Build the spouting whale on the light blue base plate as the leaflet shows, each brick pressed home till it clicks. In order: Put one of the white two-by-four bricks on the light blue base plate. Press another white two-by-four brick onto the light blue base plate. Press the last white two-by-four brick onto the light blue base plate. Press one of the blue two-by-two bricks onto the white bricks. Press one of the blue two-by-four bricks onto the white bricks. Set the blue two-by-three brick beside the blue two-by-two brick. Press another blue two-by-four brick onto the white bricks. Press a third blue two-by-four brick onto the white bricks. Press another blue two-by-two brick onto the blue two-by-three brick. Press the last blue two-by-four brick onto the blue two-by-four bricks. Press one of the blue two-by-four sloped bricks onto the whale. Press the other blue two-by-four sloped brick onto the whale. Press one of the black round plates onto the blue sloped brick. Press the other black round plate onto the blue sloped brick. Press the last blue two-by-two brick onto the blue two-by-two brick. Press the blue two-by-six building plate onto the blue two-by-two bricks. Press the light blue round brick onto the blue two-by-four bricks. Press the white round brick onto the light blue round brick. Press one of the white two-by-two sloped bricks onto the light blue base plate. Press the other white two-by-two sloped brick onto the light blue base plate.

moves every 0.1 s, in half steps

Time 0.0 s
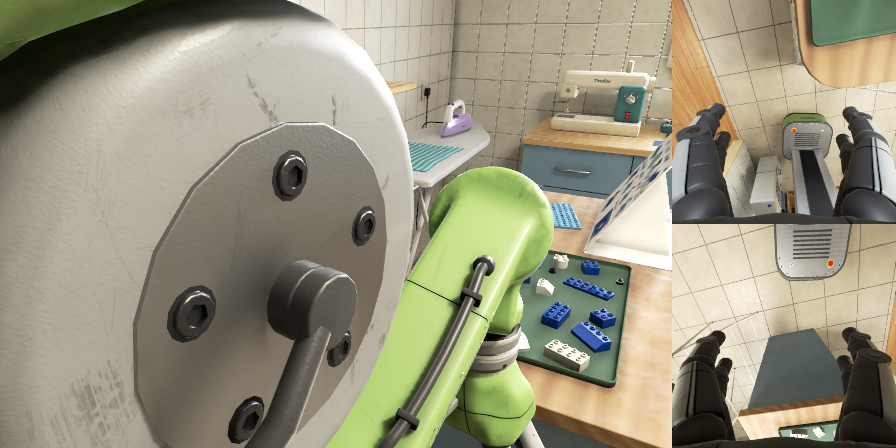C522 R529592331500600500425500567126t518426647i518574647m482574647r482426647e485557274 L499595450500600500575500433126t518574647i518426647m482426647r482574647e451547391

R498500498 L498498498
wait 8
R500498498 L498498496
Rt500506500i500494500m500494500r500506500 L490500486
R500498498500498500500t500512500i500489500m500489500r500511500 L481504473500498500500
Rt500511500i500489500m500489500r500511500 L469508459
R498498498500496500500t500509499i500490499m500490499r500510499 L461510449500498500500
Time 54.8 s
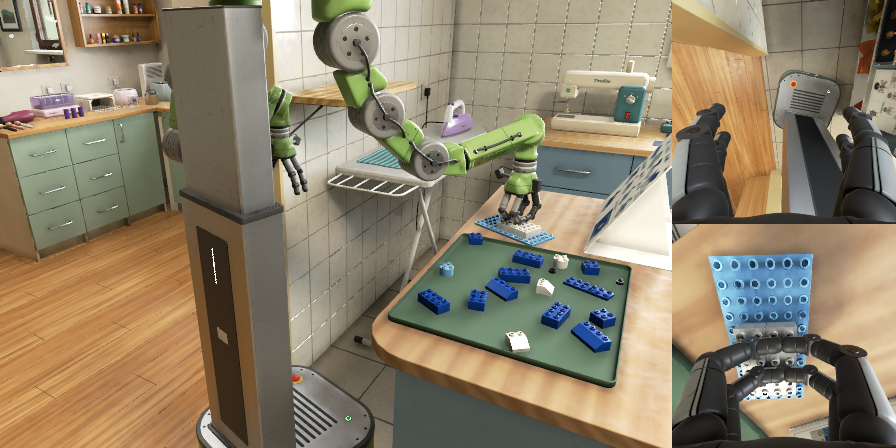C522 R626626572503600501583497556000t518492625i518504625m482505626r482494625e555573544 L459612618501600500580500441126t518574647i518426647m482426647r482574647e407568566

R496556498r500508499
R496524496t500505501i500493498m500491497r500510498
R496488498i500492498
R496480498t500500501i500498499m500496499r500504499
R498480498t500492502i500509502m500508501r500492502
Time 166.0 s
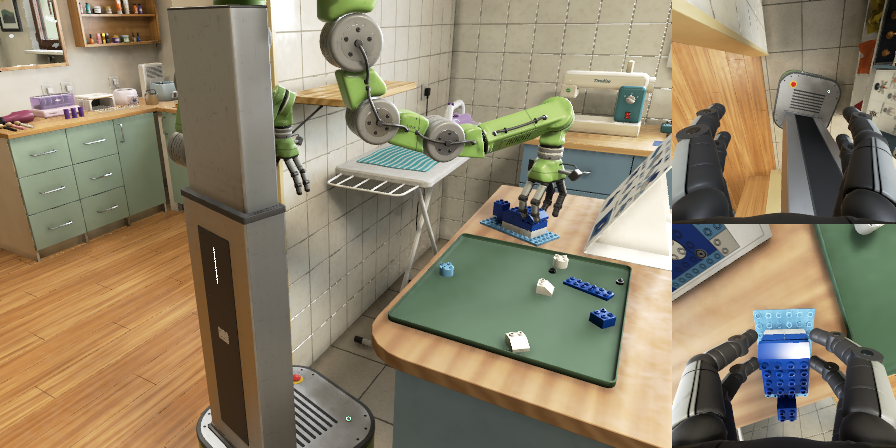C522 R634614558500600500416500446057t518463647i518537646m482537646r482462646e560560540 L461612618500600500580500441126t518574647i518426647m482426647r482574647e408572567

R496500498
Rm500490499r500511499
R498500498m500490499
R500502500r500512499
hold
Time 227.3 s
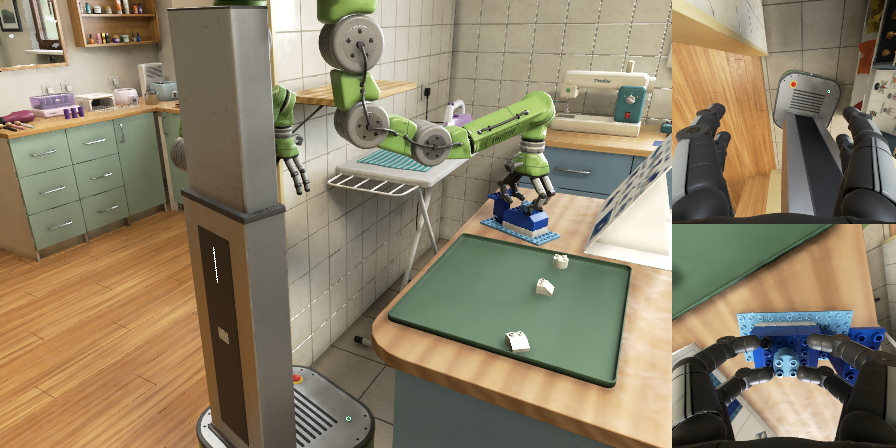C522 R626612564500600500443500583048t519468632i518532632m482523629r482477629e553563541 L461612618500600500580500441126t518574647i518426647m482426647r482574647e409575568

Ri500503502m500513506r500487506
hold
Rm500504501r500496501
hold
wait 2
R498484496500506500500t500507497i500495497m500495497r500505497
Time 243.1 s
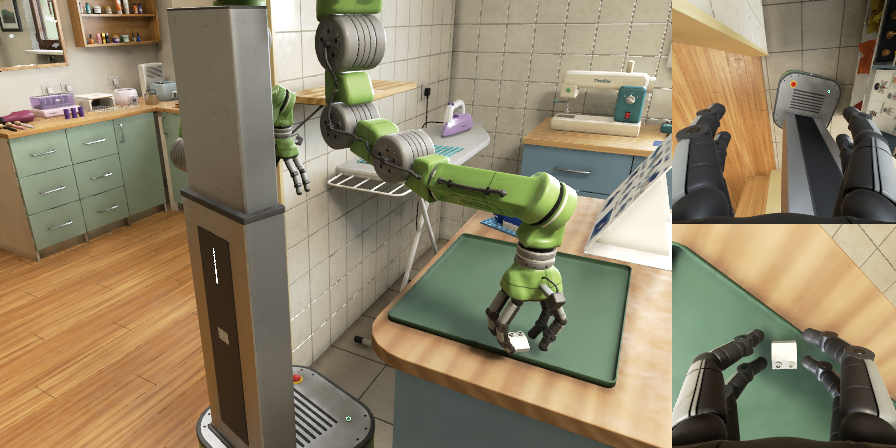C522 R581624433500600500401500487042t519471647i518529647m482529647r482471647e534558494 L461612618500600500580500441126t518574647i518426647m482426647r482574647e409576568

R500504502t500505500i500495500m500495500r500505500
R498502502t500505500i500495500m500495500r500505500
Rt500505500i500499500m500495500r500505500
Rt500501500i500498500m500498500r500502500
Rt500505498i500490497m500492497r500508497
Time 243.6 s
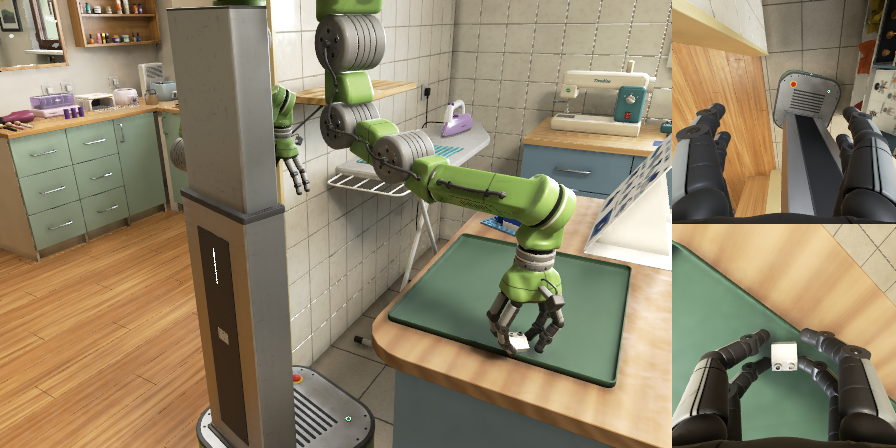C522 R581625433500600500401500487032t519477646i518526647m482523647r482477647e534559494 L461612618500600500580500441126t518574647i518426647m482426647r482574647e409576568

Rt500510496i500482494m500484494r500516494
Rt500514495i500476491m500478492r500521492
Ri500483493
Rt500504499i500493498
Rt500489505i500516507m500500501r500500501
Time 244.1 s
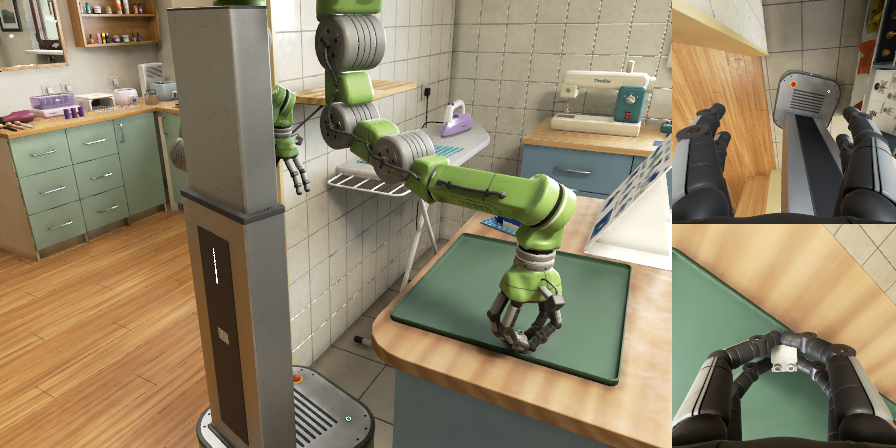C522 R581625433500600500401500487000t519490642i518505640m482521646r482479645e534559494 L461612618500600500580500441126t518574647i518426647m482426647r482574647e409576568

R500496502r500500502
R500480502m500499501
R502466504500498500500r500503501
R511464524500494500500r500503500
R525470549500492500500m500497500r500504499
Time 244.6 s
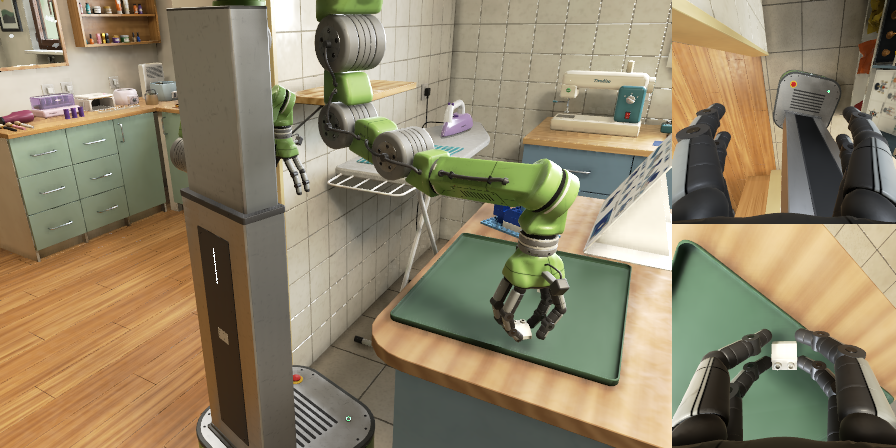C522 R582620435500600500401500485025t519479647i518520646m482523647r482477648e534557495 L461612618500600500580500441126t518574647i518426647m482426647r482574647e409576568

R536478573500492500500
R546486587500490500500m500496499
R550490593500490500500
R552492593502490500500m500495498r500504498
R550494593502492500500
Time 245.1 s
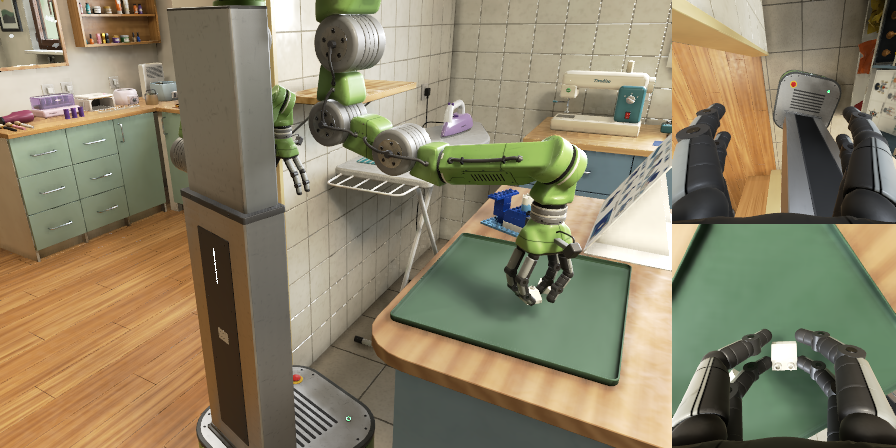C522 R596616460499600500403499475025t519479647i518520646m482522647r482478647e535558506 L461612618500600500580500441126t518574647i518426647m482426647r482574647e409576568

R548496593500492500500
R550494593500490498500m500495499
R550496593502490498500r500505499
R550496593502490500500
R550498593502490500500m500494498r500506498
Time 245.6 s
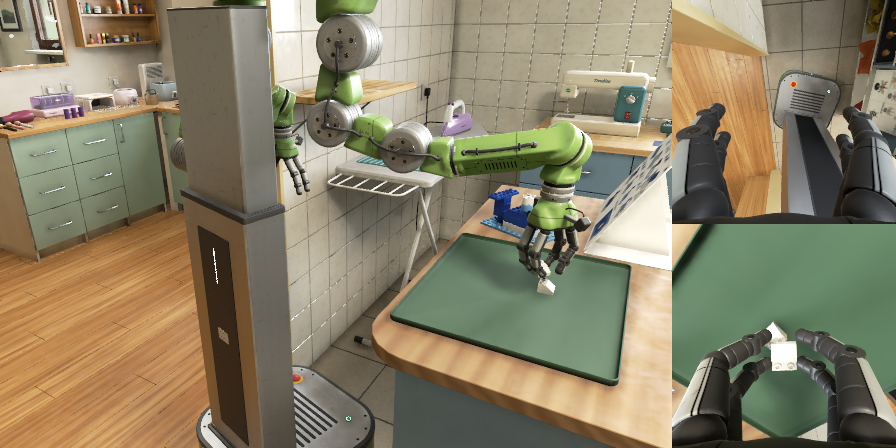C522 R610615486499600499406499466025t519479647i518520646m482522647r482478647e539558514 L461612618500600500580500441126t518574647i518426647m482426647r482574647e409576568

R550500593502490498500
R550498593502490498500
R548500593500492500500m500494498r500506498
R550500591500492500500r500507498e535492525
R550500591502490498500m500493498e537490527
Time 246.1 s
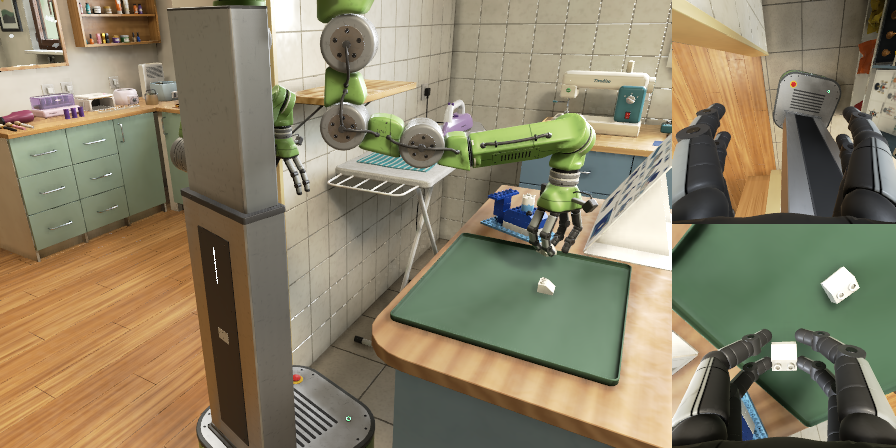C522 R623615509499600499409499459025t519479647i518520646m482522647r482478647e548558521 L461612618500600500580500441126t518574647i518426647m482426647r482574647e409576568

R550502593502490498500e539492529
R548504593502490498500e543492531
R548504591500490498500e545488533
R550504591500490498500r500508498
R550506591502492498500m500492498
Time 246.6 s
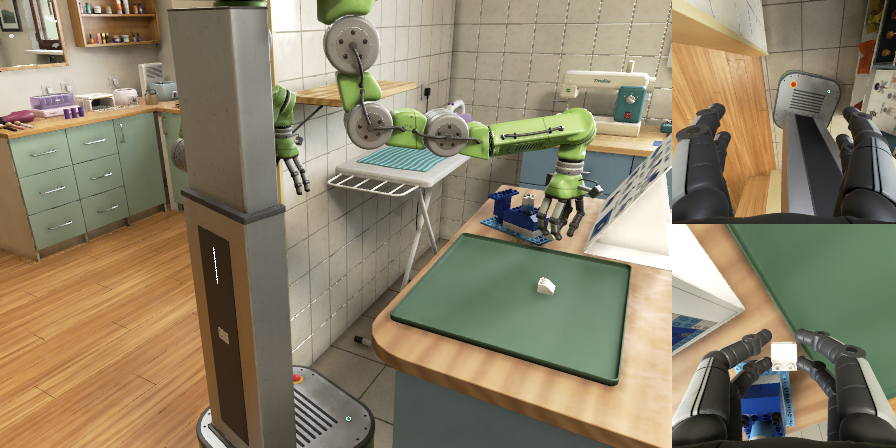C522 R639617537499600499413499450025t519479647i518520646m482522647r482478647e561554530 L461612618500600500580500441126t518574647i518426647m482426647r482574647e409576568

R546510587502492498500
R540512577502490498500
R530512561502490498500r500508498
R521510543500494498500
R510506518500498498500m500491498r500509498
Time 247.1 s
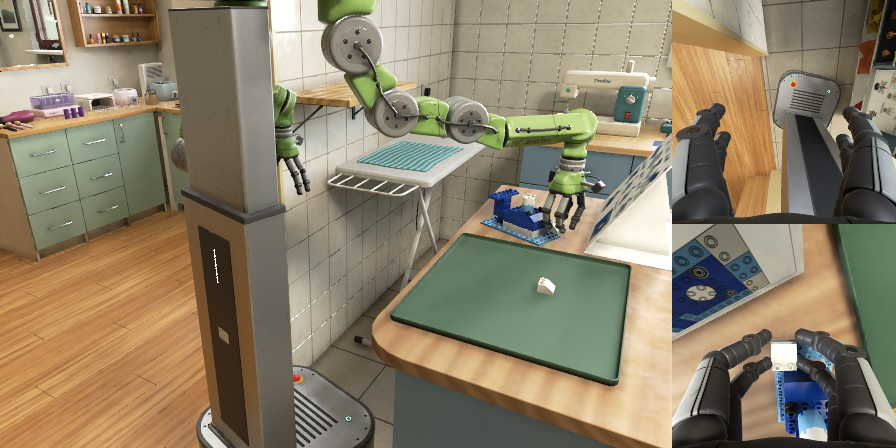C522 R648621555499600499417499444025t519479647i518520646m482522647r482478647e572549540 L461612618500600500580500441126t518574647i518426647m482426647r482574647e409576568

R502500504
hold
hold
hold
Rr500510498
hold
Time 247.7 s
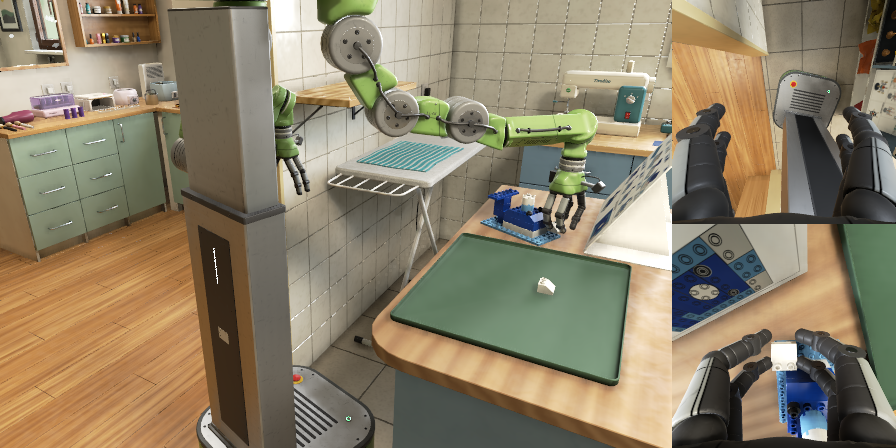C522 R648621554500600500417500444025t519479647i518520646m482522647r482478647e573549540 L461612618500600500580500441126t518574647i518426647m482426647r482574647e409576568

Rm500490497
R496496498r500510497
hold
hold
hold
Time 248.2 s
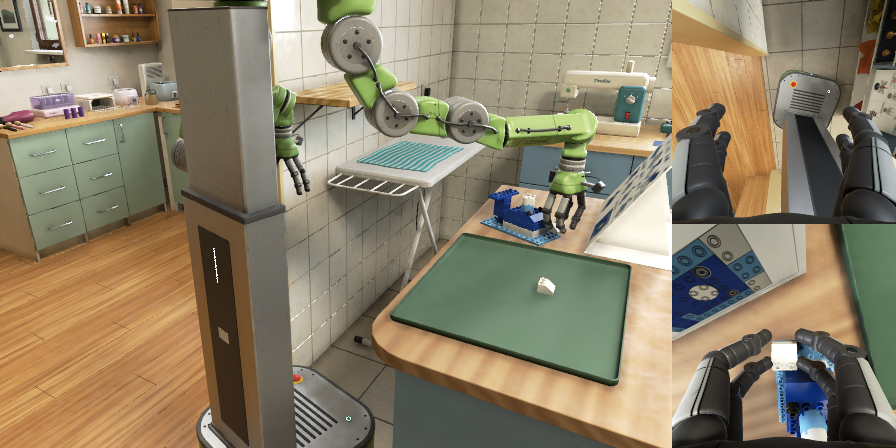C522 R648621554500600500417500444025t519479647i518520646m482522647r482479647e573549540 L461612618500600500580500441126t518574647i518426647m482426647r482574647e409576568

R494502506m500489496r500510496
R490506508
R492506506
R496504502
R496504502
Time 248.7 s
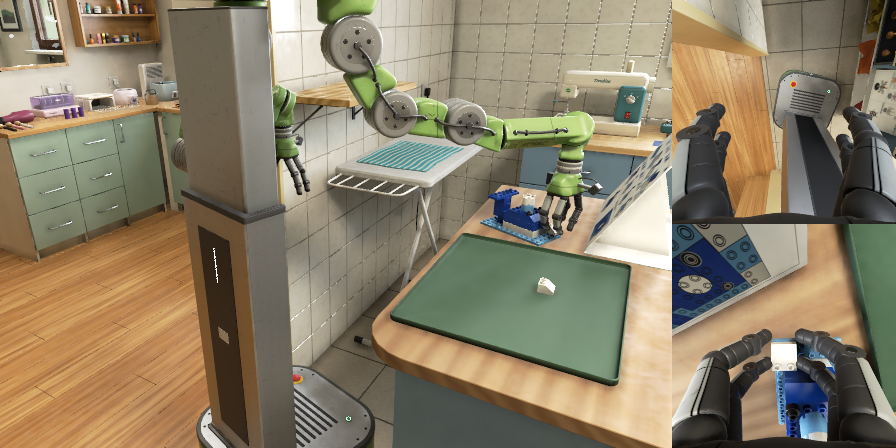C522 R647622555500600500417500444025t519479647i518520646m482521646r482478647e572550540 L461612618500600500580500441126t518574647i518426647m482426647r482574647e409576568

R496506502
R498504500m500489497r500511497
hold
R498498500
R496500502
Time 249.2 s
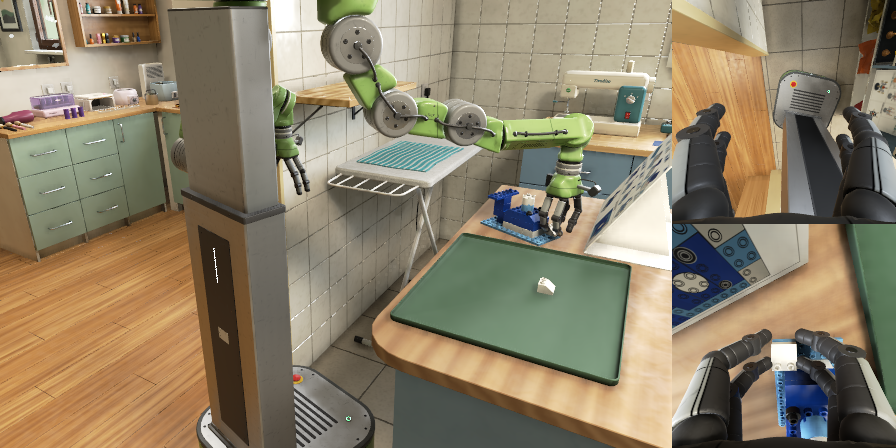C522 R647623556500600500417500444025t519479647i518520646m482521647r482478647e572550540 L461612618500600500580500441126t518574647i518426647m482426647r482574647e409576568

R496500500r500512496
R496498498
R498500496
R500500498
Rm500488496
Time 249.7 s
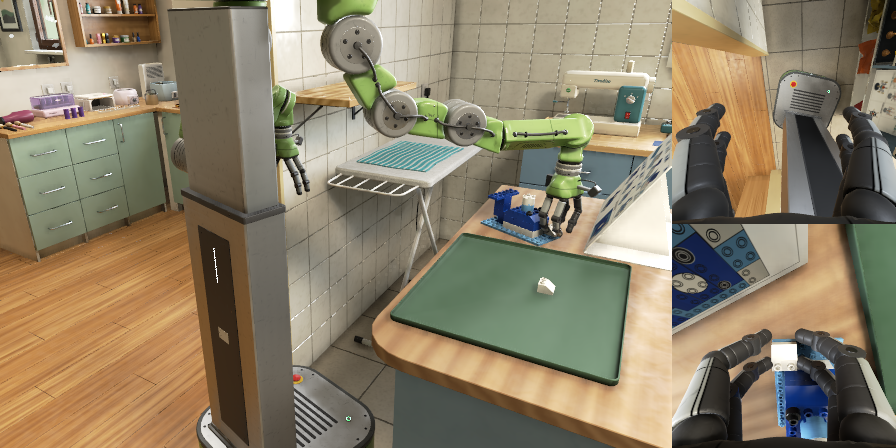C522 R647624556500600500417500444025t519479647i518520646m482522647r482479646e572551540 L461612618500600500580500441126t518574647i518426647m482426647r482574647e409576568

R498500502t500497500i500503501m500491497r500509497
R498498502t500492500i500509501m500497498r500503498
R498496500i500508500m500498498r500502498
Rm500499498r500500498
Rm500500499r500499499
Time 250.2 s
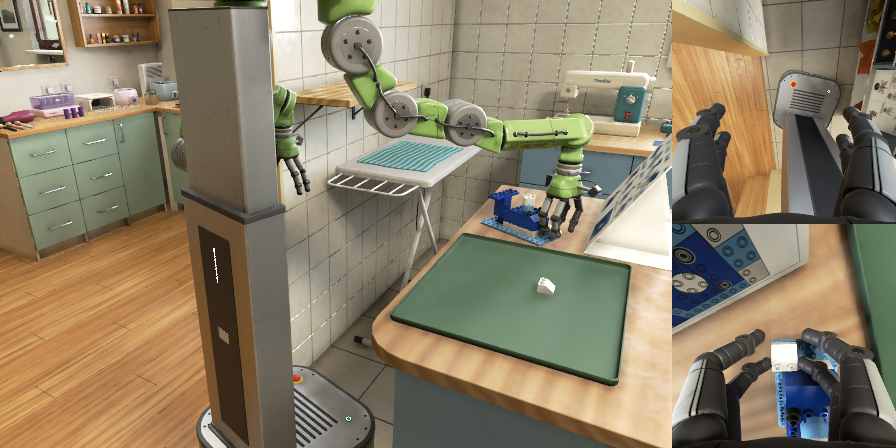C522 R647624556500600500417500444041t519472647i518528647m482523645r482477645e572551540 L461612618500600500580500441126t518574647i518426647m482426647r482574647e409576568

Rm500501499r500498499
Rm500502500r500498500
Rm500503500r500497501
Rm500504501r500496502
R498490500m500504502
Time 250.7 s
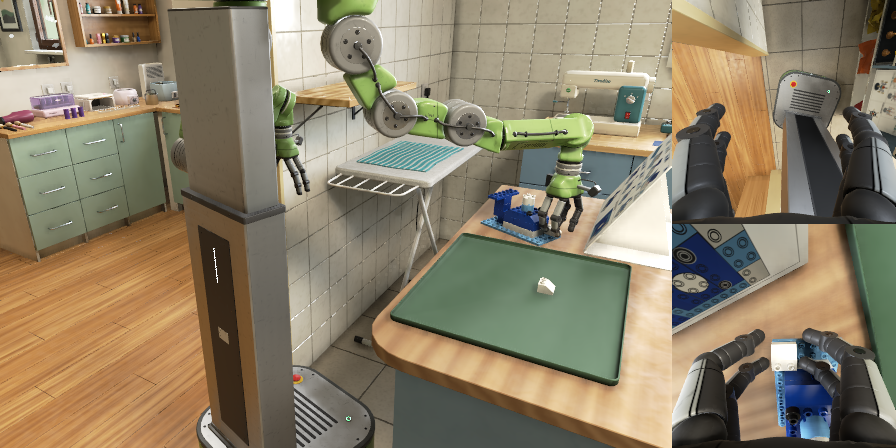C522 R647623556500600500417500444041t519471647i518529646m482526646r482473646e572551540 L461612618500600500580500441126t518574647i518426647m482426647r482574647e409576568

R498474500r500497501
R492472496
R482480488r500499500
R477492479
R475496475
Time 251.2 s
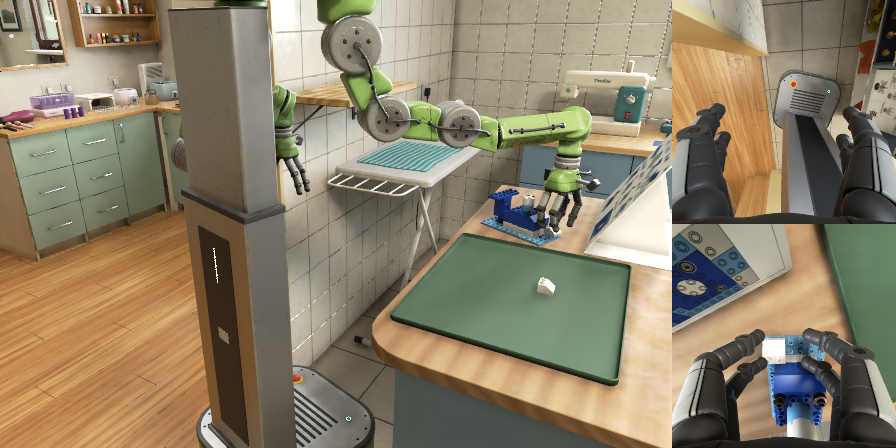C522 R644619552500600500417500444041t519471647i518529646m482529647r482471647e568551539 L461612618500600500580500441126t518574647i518426647m482426647r482574647e409576568

R478498481
R488500492
R496502498
R498510500
R498516500
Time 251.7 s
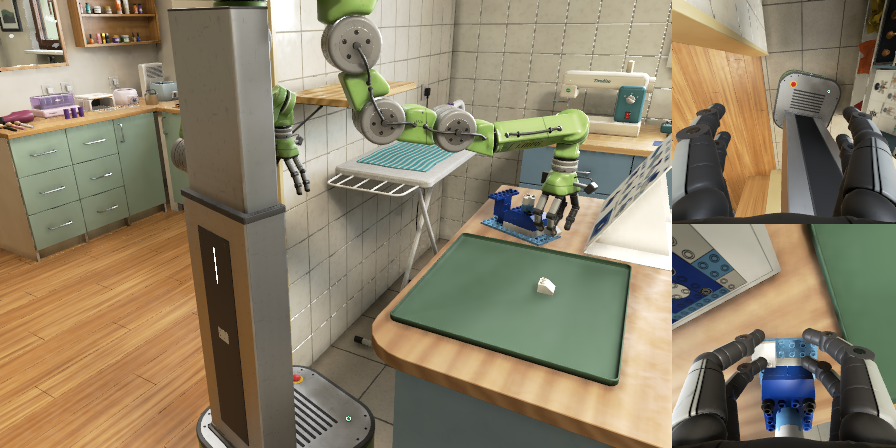C522 R642621551500600500417500444041t519471647i518529646m482529647r482471647e566553537 L461612618500600500580500441126t518574647i518426647m482426647r482574647e409576568

R496518498
R496520498
R496526498
R494530498r500497502
R494536498
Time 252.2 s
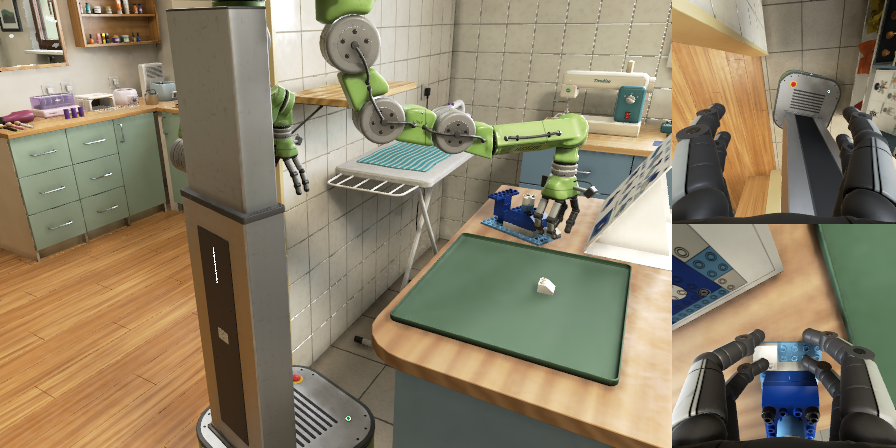C522 R642623551502600501417502444041t519471647i518529646m482529647r482474644e566554537 L460612618500600500580500441126t518574647i518426647m482426647r482574647e409576568

R492540498r500496504
R490540496r500494505
R490524496r500493506
R490494496r500492506
R492482498r500492506
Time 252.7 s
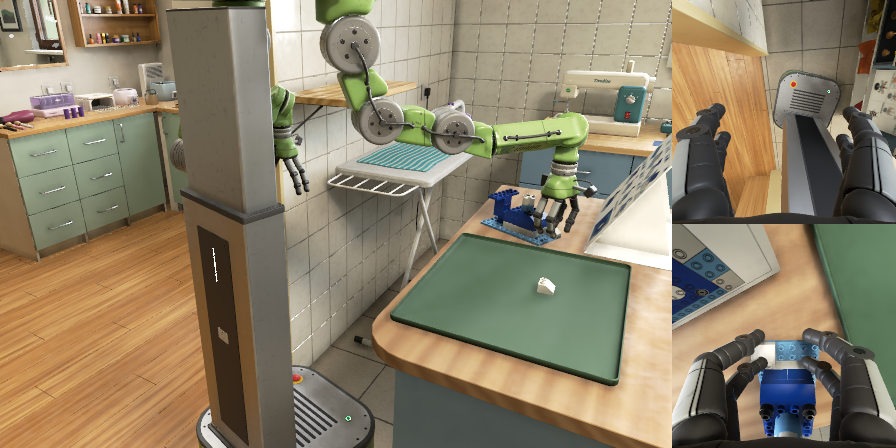C522 R641621550501600501417501444041t519471647i518529646m482529647r482469648e565555537 L461612618500600500580500441126t518574647i518426647m482426647r482574647e409576568

hold
R498492502r500499500
Rr500504498
Rr500504497
Rr500504498
